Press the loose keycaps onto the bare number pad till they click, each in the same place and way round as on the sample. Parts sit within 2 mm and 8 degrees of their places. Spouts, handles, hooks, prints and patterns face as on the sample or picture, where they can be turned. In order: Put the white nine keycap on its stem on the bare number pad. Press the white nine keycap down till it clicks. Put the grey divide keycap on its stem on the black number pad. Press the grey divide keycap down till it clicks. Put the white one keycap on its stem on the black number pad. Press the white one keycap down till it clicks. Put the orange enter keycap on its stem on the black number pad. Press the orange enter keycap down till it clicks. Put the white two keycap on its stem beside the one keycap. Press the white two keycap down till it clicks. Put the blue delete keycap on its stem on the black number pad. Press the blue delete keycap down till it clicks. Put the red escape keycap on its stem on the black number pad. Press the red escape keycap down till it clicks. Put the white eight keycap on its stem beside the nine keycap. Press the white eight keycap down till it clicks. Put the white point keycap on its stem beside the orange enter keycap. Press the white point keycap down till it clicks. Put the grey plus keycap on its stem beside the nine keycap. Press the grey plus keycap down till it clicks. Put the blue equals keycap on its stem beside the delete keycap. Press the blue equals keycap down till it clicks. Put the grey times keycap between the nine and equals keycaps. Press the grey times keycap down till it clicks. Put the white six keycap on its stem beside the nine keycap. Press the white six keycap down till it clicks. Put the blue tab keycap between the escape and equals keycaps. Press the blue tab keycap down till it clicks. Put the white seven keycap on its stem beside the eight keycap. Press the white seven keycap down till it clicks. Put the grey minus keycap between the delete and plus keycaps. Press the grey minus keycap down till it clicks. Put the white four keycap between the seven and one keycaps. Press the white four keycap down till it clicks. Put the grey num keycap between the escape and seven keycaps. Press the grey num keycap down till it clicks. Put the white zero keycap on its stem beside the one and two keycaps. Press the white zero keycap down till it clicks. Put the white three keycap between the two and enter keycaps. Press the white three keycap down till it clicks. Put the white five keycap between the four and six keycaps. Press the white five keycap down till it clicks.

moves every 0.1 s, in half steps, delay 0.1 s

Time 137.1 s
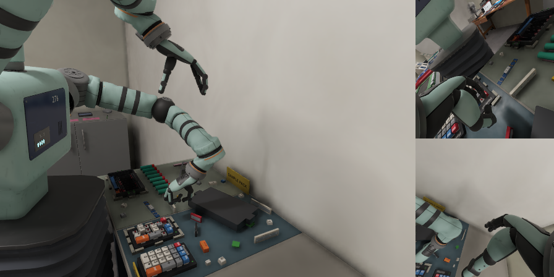C518 R486519403500600500599500511080t513490603i518589604m503590605e460467326 L482609426504599512597493525010t514476590i516444591m505463563e461545478

L517498599494542503500t500501501i498499500
L517496599497542503500
L518496597497542503500
L518498597496542504500
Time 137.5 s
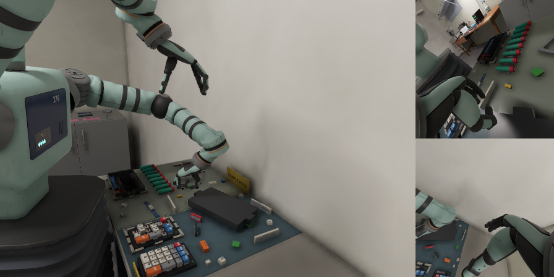C518 R486519404500600500599500511080t513490603i518589604m503590605e460467326 L486609446505600507600496497011t514477590i514444591m505463563e458543485

L518498600496542504500
L520498598497542503500
L520500596499542504500
L517504590499540504500
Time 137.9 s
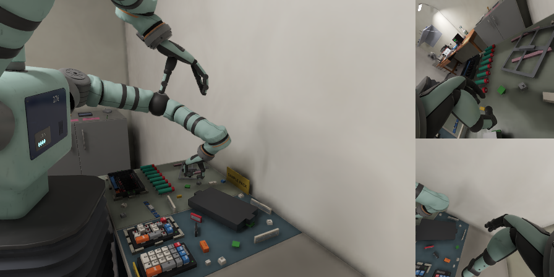C518 R486519404500600500599500511080t513490603i518589604m503590605e460467326 L491609467503600501594498466011t514477591i514444591m505463563e454542492

L513518573499532504500
L509534555500524503500
L505544532501514501500
L502546513501506499500
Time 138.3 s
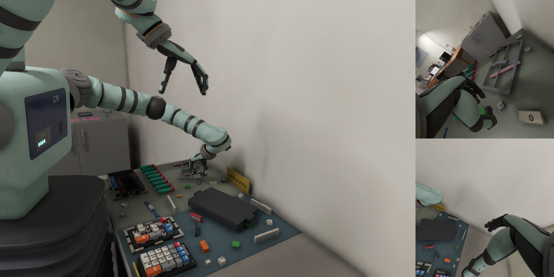C518 R486519404500600500599500511080t513490603i518589604m503590605e460467326 L494616483499600500584500446011t514477591i514444591m505463563e450549494

L499538501501504499500
L497526497
L497514497
L499504499
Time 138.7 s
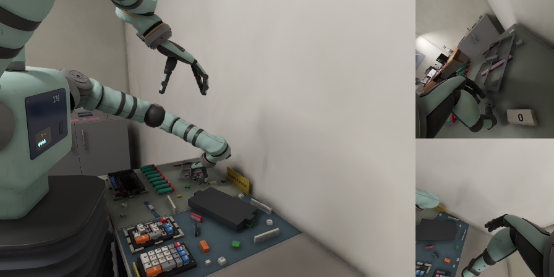C518 R486519404500600500599500511080t513490603i518589604m503590605e460467326 L494623483499600500583500444011t514477591i514444591m505463563e449555492

hold
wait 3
L499498499t500497500i500502500
Lt500495500i500504500
L499498499i500504500
